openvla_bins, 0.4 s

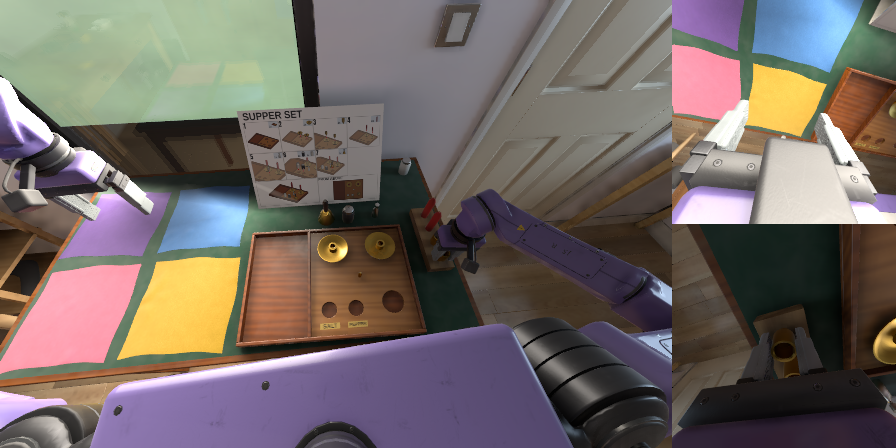R 300 86 629, 0 53 85, -100 -1 1, 32. L -437 -30 450, 0 53 85, 99 -12 7, 94. Base. Head -8 58. Camera 630, 0 -53 -85

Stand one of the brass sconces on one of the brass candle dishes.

128 123 120 128 128 128 53 128 128 128 128 128 128 255 128 128 128 128 128
